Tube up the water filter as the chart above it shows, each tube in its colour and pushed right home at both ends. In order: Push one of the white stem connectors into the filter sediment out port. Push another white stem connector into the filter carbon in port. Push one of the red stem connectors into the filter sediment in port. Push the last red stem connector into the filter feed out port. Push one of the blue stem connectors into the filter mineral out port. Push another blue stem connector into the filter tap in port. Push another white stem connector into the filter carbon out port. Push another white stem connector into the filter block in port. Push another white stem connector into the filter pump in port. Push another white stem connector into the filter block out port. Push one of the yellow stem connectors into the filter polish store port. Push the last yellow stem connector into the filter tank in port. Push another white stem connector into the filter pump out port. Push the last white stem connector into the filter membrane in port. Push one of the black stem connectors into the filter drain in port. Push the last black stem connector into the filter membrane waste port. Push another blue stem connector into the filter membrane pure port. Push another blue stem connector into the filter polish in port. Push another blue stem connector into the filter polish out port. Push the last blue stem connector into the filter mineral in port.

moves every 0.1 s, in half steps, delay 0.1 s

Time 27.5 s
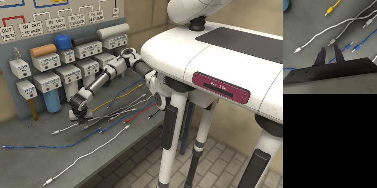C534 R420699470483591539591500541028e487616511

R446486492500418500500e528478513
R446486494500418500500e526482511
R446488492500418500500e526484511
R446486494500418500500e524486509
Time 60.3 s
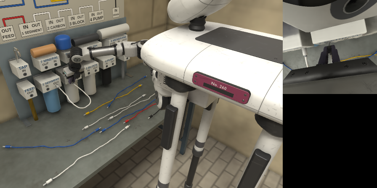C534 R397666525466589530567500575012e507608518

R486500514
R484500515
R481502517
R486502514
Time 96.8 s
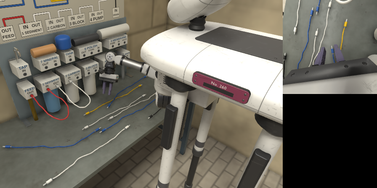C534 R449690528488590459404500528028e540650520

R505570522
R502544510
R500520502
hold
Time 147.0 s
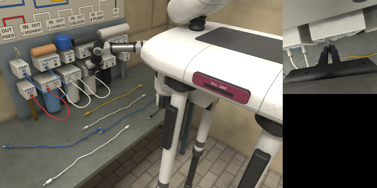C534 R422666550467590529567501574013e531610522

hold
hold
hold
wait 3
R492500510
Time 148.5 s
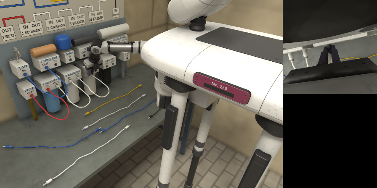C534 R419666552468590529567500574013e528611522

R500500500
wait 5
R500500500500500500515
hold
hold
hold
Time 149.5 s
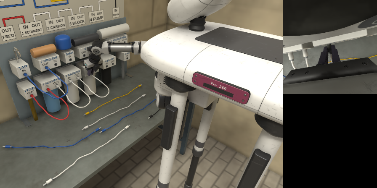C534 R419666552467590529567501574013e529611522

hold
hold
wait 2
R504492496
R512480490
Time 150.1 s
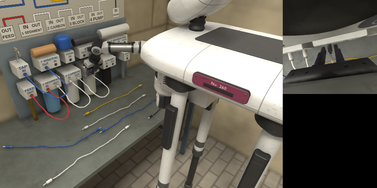C534 R419666552467590529567501574028e529611522

R529462483500502500500e530472495
R549448480e548462492
R578442488500506500500e572464488
R604446503500510500500e593470483
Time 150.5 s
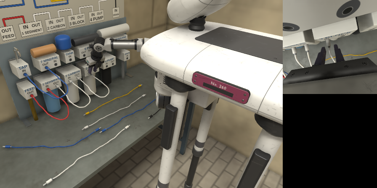C534 R427657548467590530568500573028e539604521

R618448514500510500500e605472475
R624450516498510500500e607476467
R626452516498512500500e603480461
R624452518500512500500e597486457
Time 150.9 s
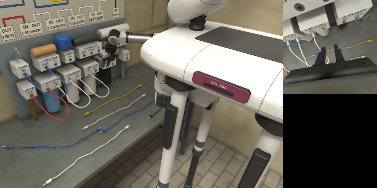C534 R452646551470590532573501568028e562599514

R624452518500512498500e594490453
R626452518498512498500e590490447
R626452518498512500500e584490443
R624452518500512500500e578492440
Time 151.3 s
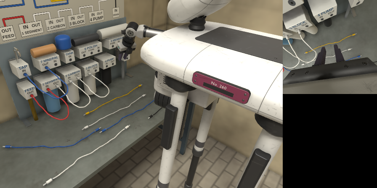C534 R475638554473590534578500562028e576598506

R624452518500512500500e570496440
R624452518500512500500e564502442
R626454518498514498500e558500442
R626462518498518498500e550498444
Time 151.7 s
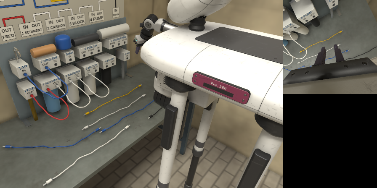C534 R504626558476590537584501554028e595597490

R623484520500530500500e546498441
R615512522500544500500
R573560518498560498500
R526604513498568498500e496496504
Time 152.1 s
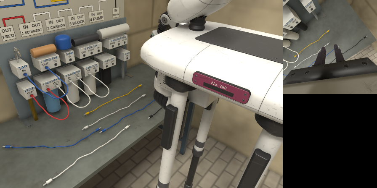C534 R529625563486590541595501530028e603597481

R482624507500566498500e477496531
R460624503500560500500e460502553
R448622500500556500500e446512570
R444622500500554500500e438524578
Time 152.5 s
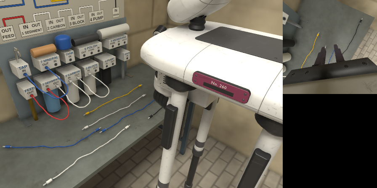C534 R525650564506591542599500484028e595598491

R442620500500552500500e431540582
R444620498500552500500e425550580
R448618498500548500500e430560570
R454616499500542502500e434566558
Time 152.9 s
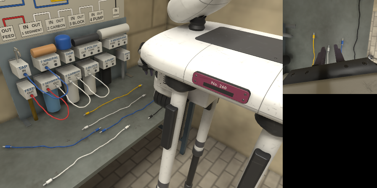C534 R515673564520591537588500453028e584605504

R466610499500532502500e447564542
R478600499500520500500e461558529
R490574500500510500500e480546515
R496546500e488524508
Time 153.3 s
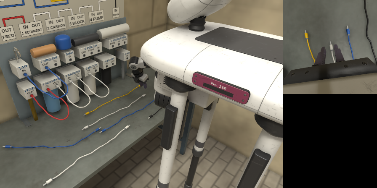C534 R507696564528591531574500433028e572618513

R500520500e496508502
Re500504500
R500498500
hold
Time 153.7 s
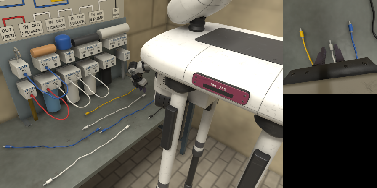C534 R507702564529591531573500432028e571622514

hold
hold
hold
R500508500
R500518500
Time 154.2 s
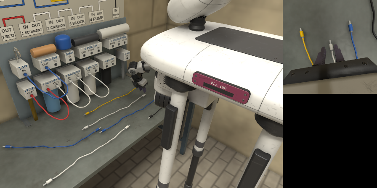C534 R507703564528591531573500432028e571622514

R502532500500500498500
R502544498502500498500
R502546498502500498500
R502538498e496516502
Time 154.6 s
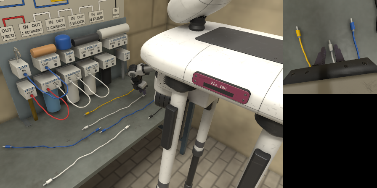C534 R507709564529590531573500432028e570625515

R502524500e496504502
R500512500e496502502
Re500502500
hold
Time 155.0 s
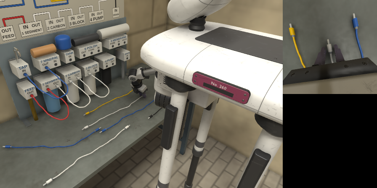C534 R508714564530590532573500432028e569628515

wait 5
R500504500500500500472
hold
hold
hold
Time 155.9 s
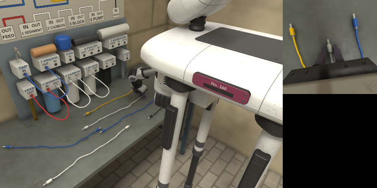C534 R508714564530590532573500432018e569628515

hold
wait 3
R500492500
R500474500
R504442492500496500500
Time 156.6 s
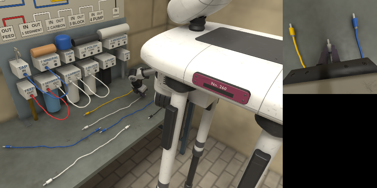C534 R507714564530590532573500432012e569628515

R509414482500490500500e526442485
R519398467500482500500
R528394449500474500500
R536398435500468500500e574426438
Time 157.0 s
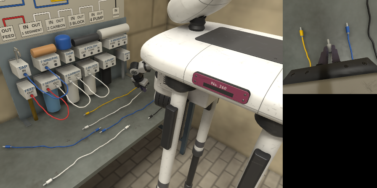C534 R509698560527590534578501437012e575617512

R538398427498464500500e574424426
R538398425498460500500e577430412
R536398425500458500500e577438400
R528394429500452500500e575466396
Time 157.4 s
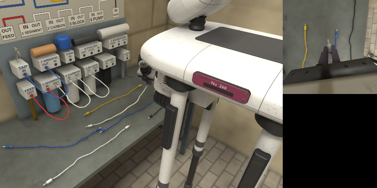C534 R518673543516590541593501463012e596599491

R512394440498444500500e571506410
R479408473498432500500
R442430510500426500500
R413466545500432500500
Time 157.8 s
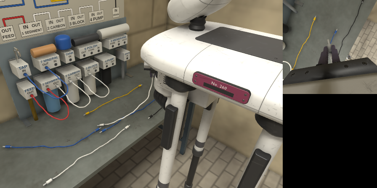C534 R519654533500590544600500499012e605600479

R398496569500442500500e452522579
R395516581502452500500e435520586
R397522583502458502500e429528584
R399526583502462502500e425536580
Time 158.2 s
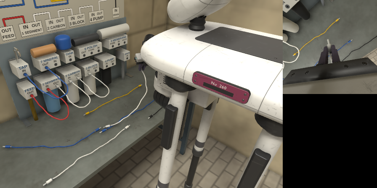C534 R499651546482590540591500542012e596604493

R401528583502462502500e420536574
R403528581502466500500e418532565
R407526579500472500500e412528559
R416526573500480500500e416526549
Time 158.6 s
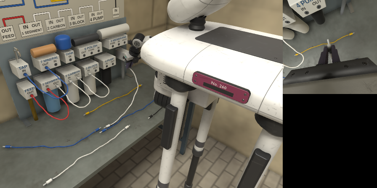C534 R478657563471590533576500565012e579611509

R426522568502486502500e423522540
R446518550502492502500
R467512533
R486506516
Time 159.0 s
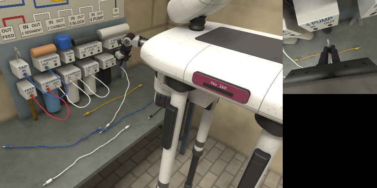C534 R462662577467590529567501574012e561616518

R496502506
hold
hold
hold
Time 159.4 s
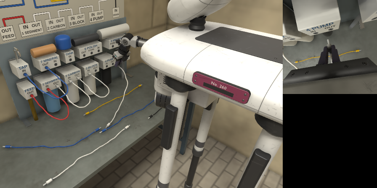C534 R461662578467589530568500574012e560616518

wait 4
R490502496
R478504491
R464508487500500498500
R454510485
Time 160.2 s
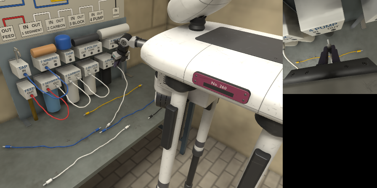C534 R457663577467590530568500574012e557616519

R458510485e472496507
R472508489
R482506499
R486506508
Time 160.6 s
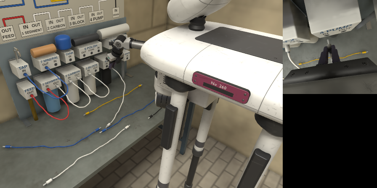C534 R450664574468590530568500574012e553616520

R486508512
R488508512
R488504512
R488502512
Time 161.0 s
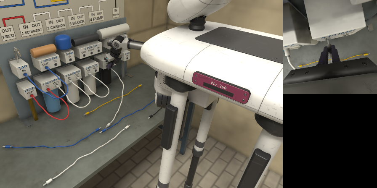C534 R447666577468590530568500574012e548617521

R492500508
hold
hold
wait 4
R498498500498500498500
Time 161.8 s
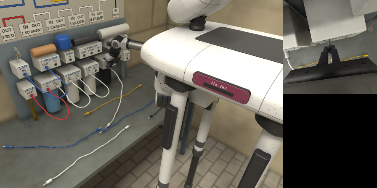C534 R446666578468590530568500574012e547618522

R498498500496500496500
R492498506496500496500
R484498513
R481500517
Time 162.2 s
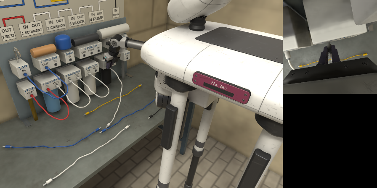C534 R446666578471592527568500574012e545617522

R481500517e482494501
R486500514e488498502
Re496502500
R492500506
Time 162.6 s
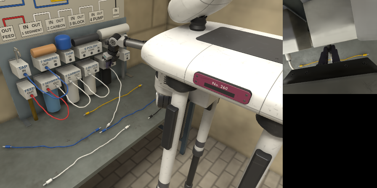C534 R445666579472593526567500574012e541617522

R498500502
R500500500
hold
hold
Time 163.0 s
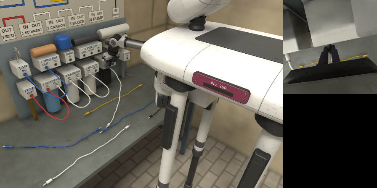C534 R445666579471592527568500574012e543617522

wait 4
R498500500500500500516
hold
hold
hold
R500500500
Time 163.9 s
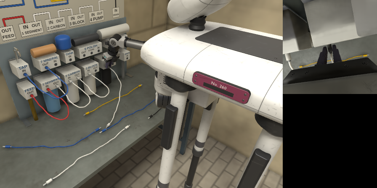C534 R445666579471592527568500574025e543617522

hold
hold
hold
R504494496
R510484490
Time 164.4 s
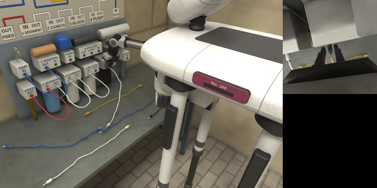C534 R445666579470592527568500574028e543617522

R521468477500496500500
R529458457500488500500e550480488
R534470427502466500500e567486484
R531492399502446500500e577504480
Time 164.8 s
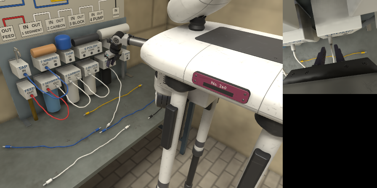C534 R451659570467591525559499581028e553613520

R526512385500434500500e569526482
R520524379498428500500e559540484
R514534378500424500500e542546487
R510542378500424500500e532544489
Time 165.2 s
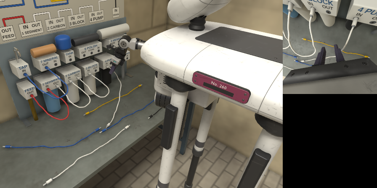C534 R455663545459591507512498599028e566620516

R504548380500424500500e520546495
R502550382500424500500e510550496
R500552384500424500500e498550500
R500554384500426500500e486544504
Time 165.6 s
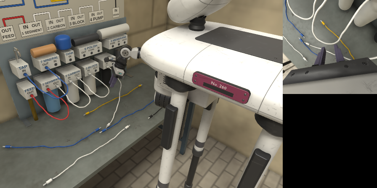C534 R456672523461591488465497594028e568627515

R498556384498426502500e476538507
R500556386498428502500
R499558392500430500500
R499564402500436500500
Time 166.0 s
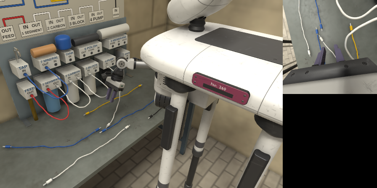C534 R456683499471591469422497562028e565636516

R498574426500452500500e464538505
R497578452500470502500e476534499
R499562476500484500500
R500542492
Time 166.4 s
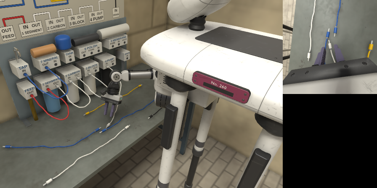C534 R456700484483591462406496534028e556646517

R498520500
hold
hold
hold
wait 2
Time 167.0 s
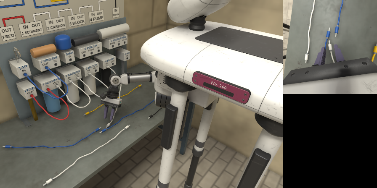C534 R456703484483591462406497534028e556647517

hold
R500506500
R500514500
R498526500498502502500
R498534502
R496536502498502500500
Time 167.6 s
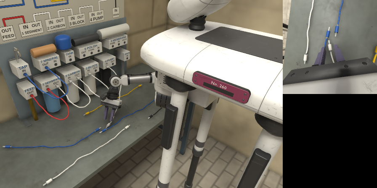C534 R456705484482591461406496534028e556649517

R492532502498502500500
R492526502
R492520502
R496514502
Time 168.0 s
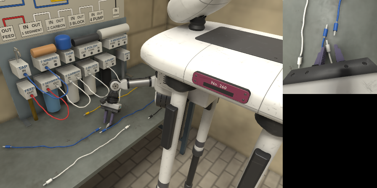C534 R454712485482590460407497536028e555653516

R498510500
hold
hold
hold
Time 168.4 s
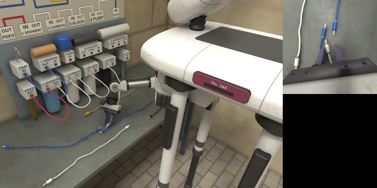C534 R454714485481590460407496536028e555654516

hold
hold
hold
hold
R500504500500500500472
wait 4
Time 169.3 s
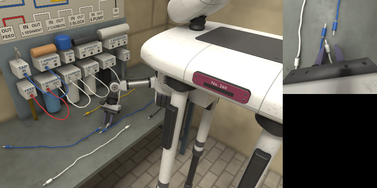C534 R454714485482590460407497535028e554654516

hold
hold
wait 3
R498492500e502490504
R500476498500502502500e504482504
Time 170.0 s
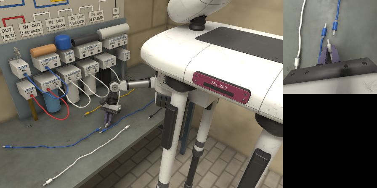C534 R454714485482590460407497535013e555653516

R506446490500508500500
R517424479500516500500
R531422459500534500500
R544430445498552500500
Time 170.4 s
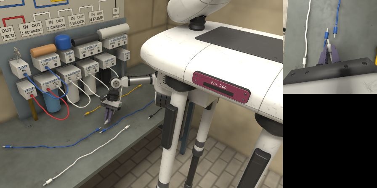C534 R455704483479590462409496541013e558649516

R541436471498566500500
R530440513498574498500e567470476
R512444558498576498500e551468482
R499446592498574500500e532468487
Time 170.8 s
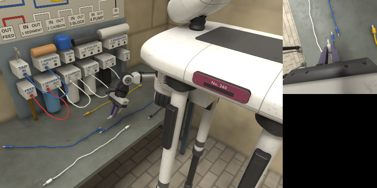C534 R464689479463590477442497581013e575642510

R493448610498570500500
R488452614498566500500
R484454616498562500500
R484456618500558500500
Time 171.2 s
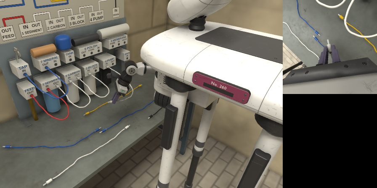C534 R462679499456590494483498598013e577638510

R484456618500558500500e482464515
R484456616500558500500e475458517
R484456616500556500500e465458521
R482458616500556500500e459460523
